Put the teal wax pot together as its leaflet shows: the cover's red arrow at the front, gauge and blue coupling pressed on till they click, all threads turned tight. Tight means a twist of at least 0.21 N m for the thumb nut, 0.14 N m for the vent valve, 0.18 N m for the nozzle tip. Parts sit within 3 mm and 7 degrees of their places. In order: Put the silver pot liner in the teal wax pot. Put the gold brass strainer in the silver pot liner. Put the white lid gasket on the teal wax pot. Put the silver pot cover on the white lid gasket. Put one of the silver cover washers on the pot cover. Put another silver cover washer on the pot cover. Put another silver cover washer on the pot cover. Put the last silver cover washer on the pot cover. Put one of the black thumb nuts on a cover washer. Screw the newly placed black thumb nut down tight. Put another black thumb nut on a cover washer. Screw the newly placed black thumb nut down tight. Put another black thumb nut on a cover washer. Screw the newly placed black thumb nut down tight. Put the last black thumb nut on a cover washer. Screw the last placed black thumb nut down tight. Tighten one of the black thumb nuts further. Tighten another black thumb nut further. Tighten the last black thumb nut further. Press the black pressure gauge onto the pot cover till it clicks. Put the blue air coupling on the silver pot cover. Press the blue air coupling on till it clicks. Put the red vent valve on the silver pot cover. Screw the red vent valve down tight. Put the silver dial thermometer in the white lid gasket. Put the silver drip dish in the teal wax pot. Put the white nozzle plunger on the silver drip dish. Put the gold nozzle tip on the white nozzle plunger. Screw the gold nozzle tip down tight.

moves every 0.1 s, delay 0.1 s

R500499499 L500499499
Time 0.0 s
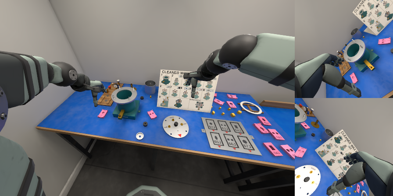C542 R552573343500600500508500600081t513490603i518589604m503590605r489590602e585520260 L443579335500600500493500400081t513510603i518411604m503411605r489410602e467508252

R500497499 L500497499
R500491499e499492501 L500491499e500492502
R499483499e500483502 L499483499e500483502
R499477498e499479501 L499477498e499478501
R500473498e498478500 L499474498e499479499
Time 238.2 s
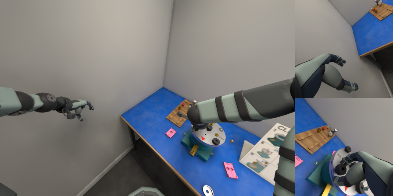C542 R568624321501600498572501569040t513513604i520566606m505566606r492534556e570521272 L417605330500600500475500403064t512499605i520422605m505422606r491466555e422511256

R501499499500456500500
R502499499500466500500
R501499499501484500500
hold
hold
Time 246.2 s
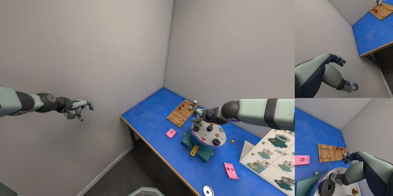C542 R572623331501600500515500599051t524515604i520578606m506578606r492534556e596528262 L417606330500600500475500403064t512499605i520422605m505422606r491466555e422511255

R497503483t483482499
R492503485t482475499
R491503488t483468498
R491503492t487463497
R492503495t491458495e495503510
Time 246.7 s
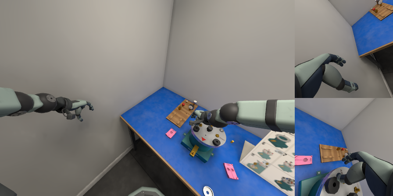C543 R568623329501600501514499599041t508524603i520578606m506578606r492534556e594526260 L417606330500600500475500403064t512499605i520422605m505422606r491466555e422511254

R494504498t496456494
R497501499t500459494
R498496499t503464493
R499493491t505469493
R504496476t505476493
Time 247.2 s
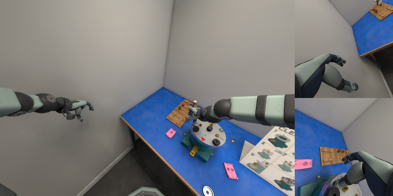C543 R565622333501600500513500599062t509503606i520578606m506578606r492534556e591526264 L417606329500600500475500403064t512499605i520422605m505422606r491466555e422511254

R507497470t503496498
R507498471t503513504
R505500479t502515505
R502500491t501512503
hold
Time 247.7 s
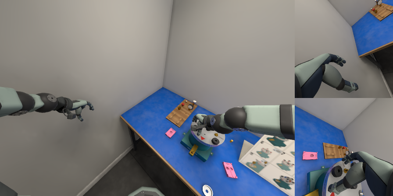C542 R568621321501600499514500599069t512496604i520578606m506578606r492534556e595524257 L417606331500600500475500403064t512499605i520422605m505422606r491466555e422511257

hold
Rt500501500
R502497498
R506493498500499500500
R515488497500497500500
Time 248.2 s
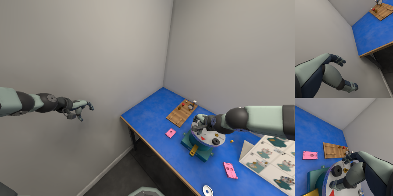C542 R569620320501600499514501599064t513501605i520578606m506578606r492534556e596524256 L417606330500600500475500403064t512499605i520422605m505422606r491466555e422511256

R525484495500495500500
R529485494500494500500
R527488495500494500500
R523490496500494500500e519514478
R521491497500495500500e530532480
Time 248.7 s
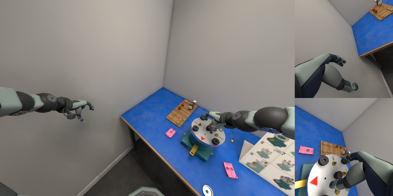C542 R581613319501600499504501600064t513501605i520578606m506578606r492534556e606527242 L417605331500600500475500403064t512499605i520422605m505422606r491466555e421511256

R526489496500495500500e543559480
R533487495500493500500e540570482
R532489493500494500500e523553488
R523492494500496499500e510529494
R511494497e504512497
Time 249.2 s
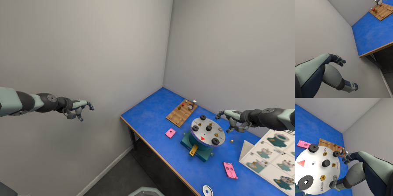C542 R596608317500600500492500600064t513501605i520578606m506578606r492534556e623555231 L417605331499600500475500403064t512499605i520422605m505422606r491466555e421511256

R502497498500499499500e500502501
Re499499501
hold
hold
R500499499 B500500499
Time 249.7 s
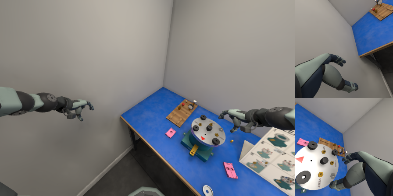C542 R598606316502600500491501600064t513501605i520578606m506578606r492534556e625559230 L417605331500600500475500403064t512499605i520422605m505422606r491466555e422511256

B501501495
B502501489
B502501483
B503502477
B504503472
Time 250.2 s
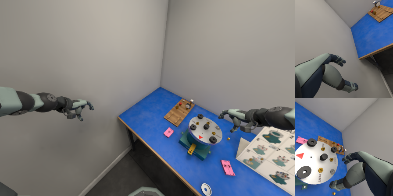C542 R598606316502600500491501600064t513501605i520578606m506578606r492534556e625558231 L417605331500600500475500403064t512499605i520422605m505422606r491466555e422511255

B505503467
B505504462
B506504457
B507505452
B507505448
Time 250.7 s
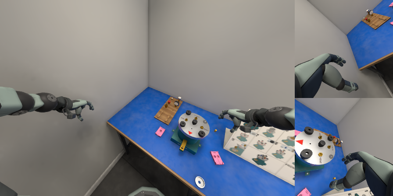C542 R598606316502600500491501600064t513501605i520578606m506578606r492534556e625558232 L417605331500600500475500403064t512499605i520422605m505422606r491466555e421511255

B508505444
B509505440
B509506436
B509506432
B510507429
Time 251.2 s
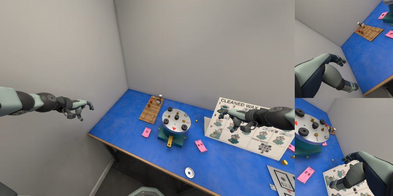C542 R598606316501600500491501600064t513501605i520578606m506578606r492534556e625558233 L417605331500600500475500403064t512499605i520422605m505422606r491466555e421511254

B511507427
B511507424
B511507422
B512507420
B512507418
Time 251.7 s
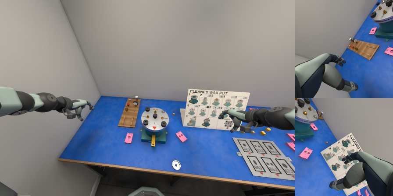C542 R598606316501600500491501600064t513501605i520578606m506578606r492534556e625558233 L417605331500600500475500403064t512499605i520422605m505422606r491466555e421511253

B512507417
B512508417
B512508417
B512507416
B512507417
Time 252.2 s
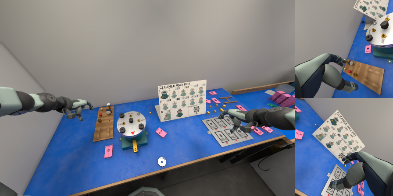C542 R598606316501600500491501600064t513501605i520578606m506578606r492534556e625559234 L417605331500600500475500403064t512499605i520422605m505422606r491466555e421511253

B512508418
B512507418
B511507420
B511507422
B511507423
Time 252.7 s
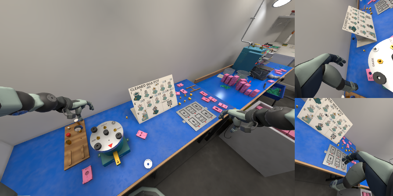C542 R598606316501600500491501600064t513501605i520578606m506578606r492534556e625558233 L417605330500600500475500403064t512499605i520422605m505422606r491466555e421511253

B511507427
B510506430
B509506432
B509506436
B509506440
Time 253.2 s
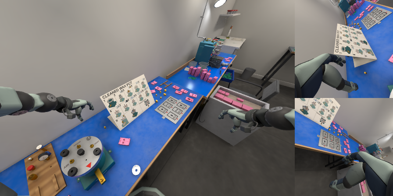C542 R598606316501600500491501600064t513501605i520578606m506578606r492534556e625558232 L417605330500600500475500403064t512499605i520422605m505422606r491466555e421511254

B508505443
B507505448
B507504454
B506504458
B505504462
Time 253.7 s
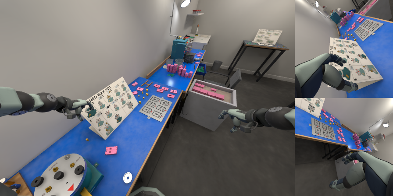C542 R598606316501600500491500600064t513501605i520578606m506578606r492534556e625559232 L417605331500600500475500403064t512499605i520422605m505422606r491466555e421511255

B504503467
B504502473
B503502478
B502502483
B502501489
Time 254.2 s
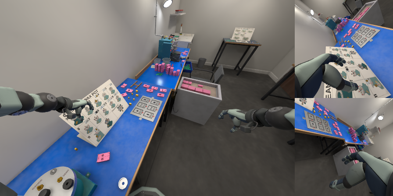C542 R598606316501600500491501600064t513501605i520578606m506578606r492534556e625559231 L417605330500600500475500403064t512499605i520422605m505422606r491466555e421511255

B501501494
hold
hold
hold
R500502499 L500502499
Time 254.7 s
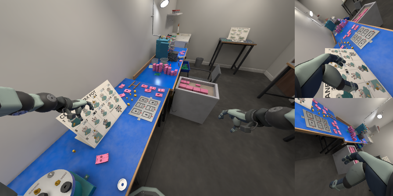C542 R598606316501600500491501600064t513501605i520578606m506578606r492534556e625559230 L417605331500600500475500403064t512499605i520422605m505422606r491466555e422511256

R500509499e500508501 L500509499e500510502
R499517499e500517501 L499518499e500518501
R499522499e500521501 L499522499e499522502
R500521499e500520500 L499521500e499521502
R500518499e500518500 L500518499e501520500
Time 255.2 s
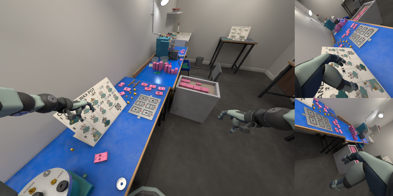C542 R598608316501600499491501600064t513501605i520578606m506578606r492534556e625558230 L417606331500600500475500403064t512499605i520422605m505422606r491466555e421510257

R499511499e499513501 L500511498e502515498
hold
R500499498
L499500499
hold
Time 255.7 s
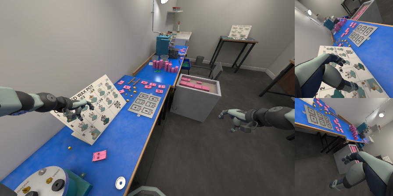C542 R599606316501600500491501600064t513501605i520578606m506578606r492534556e625559230 L417605331500600500475500403064t512499605i520422605m505422606r491466555e422511256

hold
L494500494500501501500t500498500i500502500m500503500e503499500
R499499499 L488499487501503501500t500495500i500506500m500506500e507498500
L481498478501505502500t500491500i500509500m500509500e510497499
L473498470501506503500t500496500i500504500m500505500e509497499
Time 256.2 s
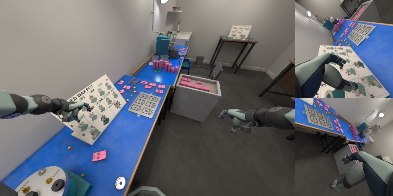C542 R598606316501600500491501600064t513501605i520578606m506578606r492534556e625559230 L414605327498600501472501404058t513496605i520426605m505426606r491466555e423510256

L469498466501507503500t500497500i500504500m500505500e507498501
L467498464501507504500t500497500i500503500e503500505
L466498464501507504500e499502507
L466499464502508504500m500502499e494505510
L465502470503509505500t501487498i500507499m500507498r500500499e487509512
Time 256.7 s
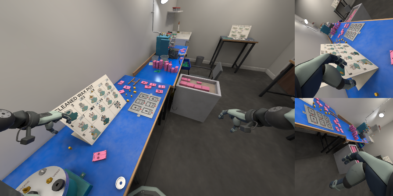C542 R598606316501600500491501600064t513501605i520578606m506578606r492534556e625558230 L396603308491599505459501409046t513490605i520432605m505432606r491466555e426509257

L464505477504509506500t500499500i500500499m501500500r500500501e479513513
L463511488506510507500i500499500e472520518
L461516498508511508500m500496501e465525516
L461519503509511509500e461526505
L462520506510511509500
